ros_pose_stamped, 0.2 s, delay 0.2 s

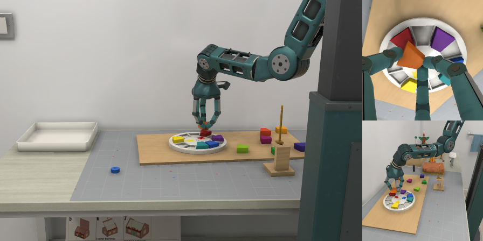R 420 297 78, -1 -1 -100, -100 -8 1, 24, tips 0 -42 153, 8 5 153, -8 5 153. Base. Camera -1004 432 497, 96 -4 -28, -3 -100 1
pose: {position: {x: 0.4203, y: 0.2965, z: 0.0778}, orientation: {x: 0.735, y: -0.678, z: -0.001, w: 0.008}}
gripper: {position: 0.0236}
thumb: {thumb_x: 0.0000, thumb_y: -0.0421, thumb_z: 0.1529}
index: {index_x: 0.0079, index_y: 0.0046, index_z: 0.1530}
middle: {middle_x: -0.0079, middle_y: 0.0045, middle_z: 0.1529}
base: {forward: 0.0000, left: 0.0000, turn_left: 0.000}

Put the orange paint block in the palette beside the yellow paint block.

pose: {position: {x: 0.4368, y: 0.3478, z: 0.0678}, orientation: {x: 0.887, y: -0.461, z: -0.002, w: -0.003}}
gripper: {position: 0.0088}
thumb: {thumb_x: 0.0000, thumb_y: -0.0287, thumb_z: 0.1500}
index: {index_x: 0.0014, index_y: 0.0008, index_z: 0.1496}
middle: {middle_x: -0.0013, middle_y: 0.0008, middle_z: 0.1496}
